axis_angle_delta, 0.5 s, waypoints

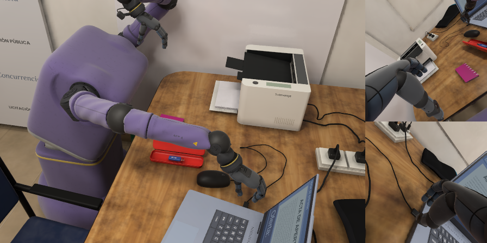R 831 -482 57, 3 -9 -100, 98 -18 5, 30, tips 17 18 106, 26 63 107, 7 63 107. L 414 -1 286, 0 0 -100, -100 0 0, 83, tips 17 11 104, 26 -92 107, 7 -92 107. Camera 761 -1156 844, -15 77 -62, 98 19 0

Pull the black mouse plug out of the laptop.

right position: 0.1 0.0 -4.6; rotation: 0.37 -0.93 0.01 0.5; thumb: 0.0 0.0 0.0; index: 0.0 0.1 0.0; middle: 0.0 0.1 0.0
left position: -0.1 0.0 0.0; rotation: -0.63 -0.78 0.04 0.1
